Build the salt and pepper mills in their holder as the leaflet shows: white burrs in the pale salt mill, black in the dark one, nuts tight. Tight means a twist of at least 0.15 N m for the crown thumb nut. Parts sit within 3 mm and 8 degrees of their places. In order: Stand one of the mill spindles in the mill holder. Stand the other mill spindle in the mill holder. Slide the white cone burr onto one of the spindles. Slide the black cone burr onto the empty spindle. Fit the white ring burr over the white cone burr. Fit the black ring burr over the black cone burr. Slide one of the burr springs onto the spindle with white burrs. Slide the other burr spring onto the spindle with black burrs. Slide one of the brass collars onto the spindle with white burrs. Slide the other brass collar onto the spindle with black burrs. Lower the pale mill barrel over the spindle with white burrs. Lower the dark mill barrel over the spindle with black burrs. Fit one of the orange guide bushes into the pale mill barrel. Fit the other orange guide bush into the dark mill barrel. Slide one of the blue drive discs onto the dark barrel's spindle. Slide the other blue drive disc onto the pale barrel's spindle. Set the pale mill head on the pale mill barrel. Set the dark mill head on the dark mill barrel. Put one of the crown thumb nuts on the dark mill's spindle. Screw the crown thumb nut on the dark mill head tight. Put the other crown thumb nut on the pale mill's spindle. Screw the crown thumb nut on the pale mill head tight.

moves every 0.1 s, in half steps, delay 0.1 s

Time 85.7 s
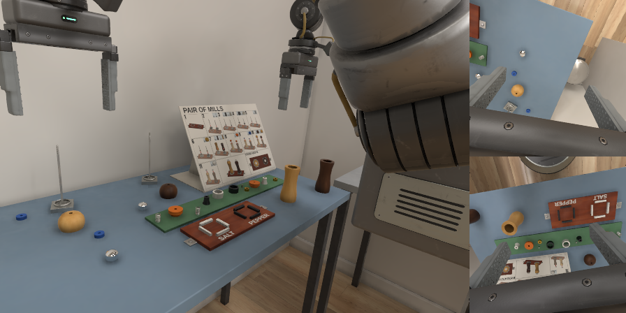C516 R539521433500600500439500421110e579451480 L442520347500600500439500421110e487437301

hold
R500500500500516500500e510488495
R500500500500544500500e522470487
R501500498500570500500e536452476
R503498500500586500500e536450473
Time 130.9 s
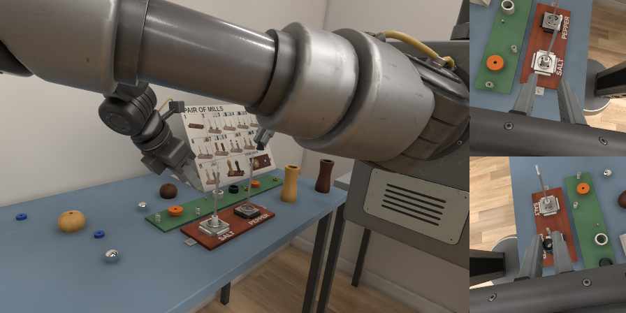C516 R518546435458577452425500566014e599474500 L481561393544577547574500432029e454492297

R476508471e465498483
R487516484e477506491
R498524496
R502536501
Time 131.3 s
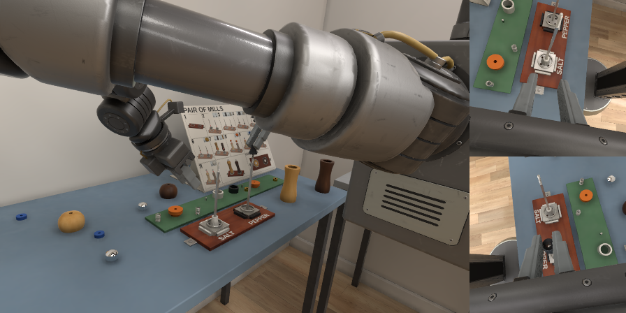C516 R514549431458577452425500566014e594475498 L480561393544576548574500432029e454492297

R502548501
R500566500
R500580500
R500586500e478558504
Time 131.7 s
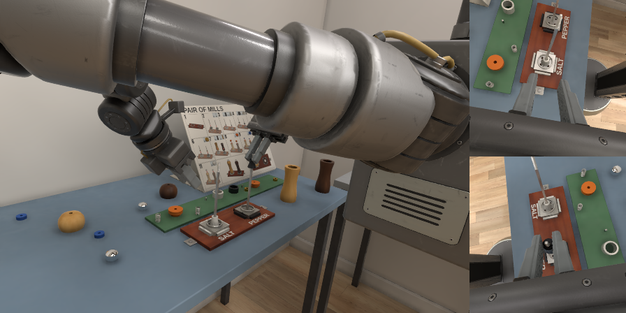C516 R515562431458577452425500566014e590485500 L480561393544576548574500432029e454492297

R502586501
R502584501
R500582500
R500570500
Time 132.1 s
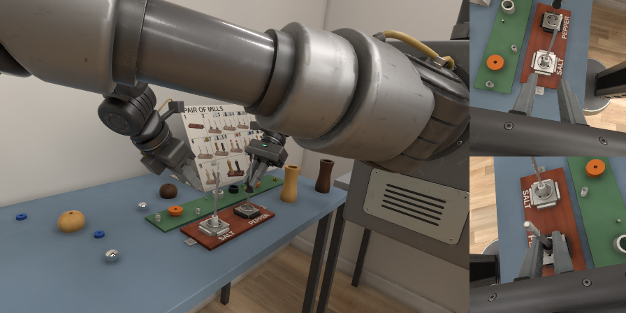C516 R515580431458577452425500566014e587498500 L481561393544576548574500432029e454492297

R500554500
R503538499
R500524500
R500512500
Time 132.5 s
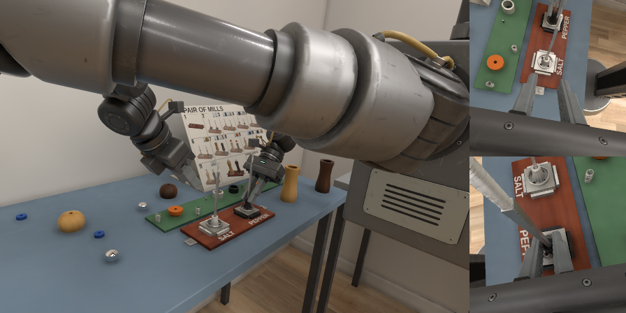C516 R515589431458577452425500566014e586505500 L481561393544576548574500432029e454492297

R500504500
hold
hold
R501500498500500500515
hold
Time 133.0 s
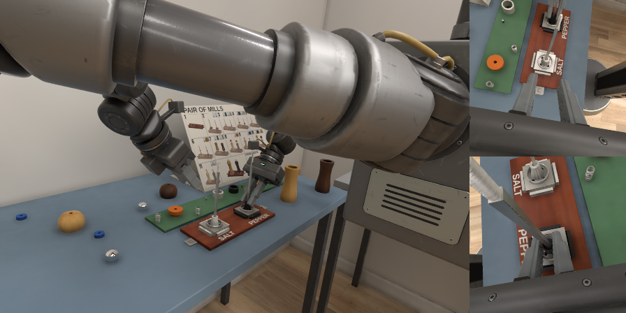C516 R515589431458577452425500566016e586505500 L481561393544576548574500432029e454492297

hold
hold
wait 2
R511486512e513482506 L500508522500500500521
R521470526500502500500 L499518548500502500500
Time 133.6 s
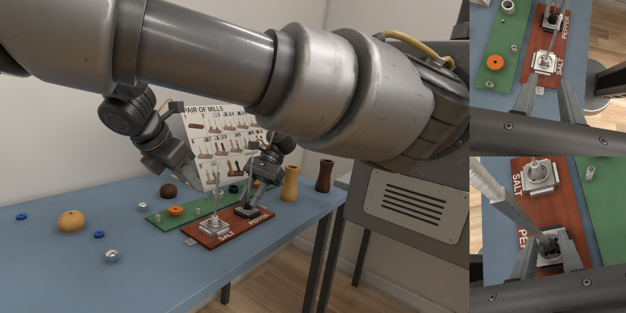C516 R515589431458577452425500566029e586504501 L481561393544576548574500432029e453492299

R528454544500510500500 L498530577500504500500
R532444556498520499500 L500536595500506500500
R526436564500530500500 L503540604499506502500
R517434567500534500500 L507540607499506502500
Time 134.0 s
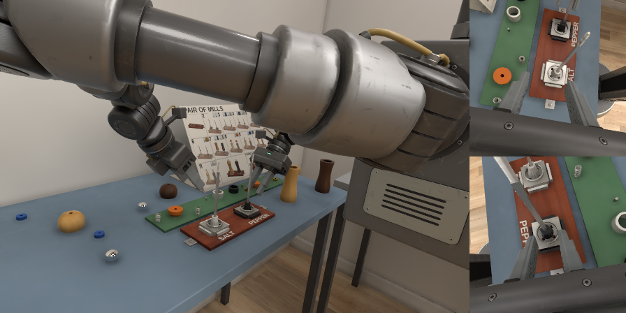C516 R520579440453577456432500573029e599496506 L480567409545576546571499430050e450494320

R507436568500534500500e556450510 L510540604502506501500e501518618
R499440568500534500500e548450504 L514544602502506501500e507522617
R498450559500534500500 L517544602e514528610
R498462549500532500500 L519542599e518532600
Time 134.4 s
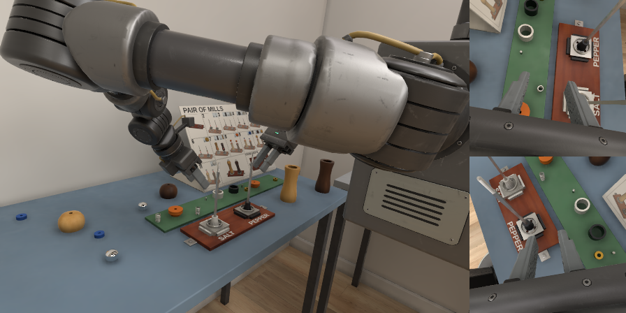C516 R522566454444576469452500588029e609486507 L483576431547577543568500427050e451498344

R498474535500528500500 L519538586
R496480524500522500500 L516532572502496501500
R498490513501516498500 L511524551
R498494506500510500500 L506514533
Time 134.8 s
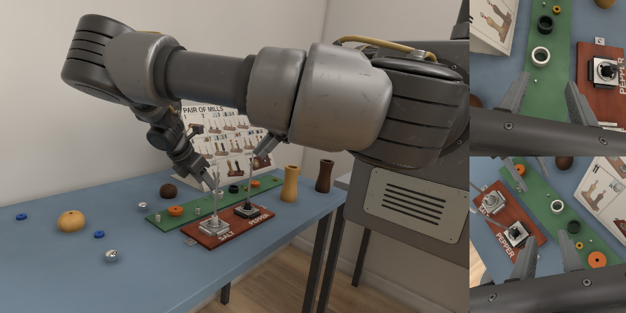C516 R521561461439576479469501595029e611483507 L487584447547577544569500427050e455504359

R500498500500506500500 L501506516
hold
L500500500
R500500500
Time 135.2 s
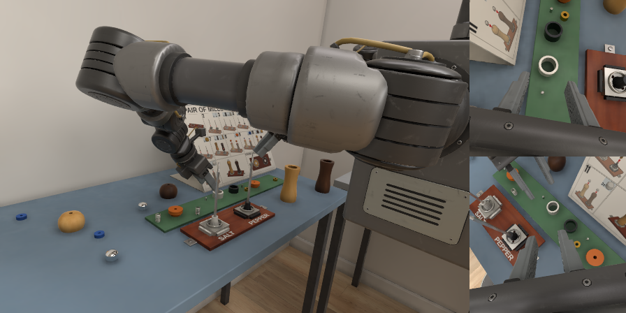C516 R521561461438577482472500596029e611482507 L487585450546577544569500428050e456505361

hold
L510502510
L526508525
L537518535
L537532535
